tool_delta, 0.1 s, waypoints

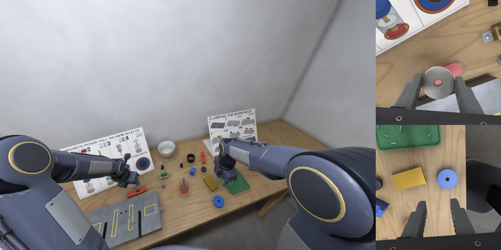R 159 563 333, 0 100 1, 31 1 -95, 34. L -300 650 369, 2 97 26, 99 1 -11, 47. Base. Camera 749, 0 58 81, 100 0 0

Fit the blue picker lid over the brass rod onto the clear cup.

R498499500500500501500 L500498501500500500490 B503483491
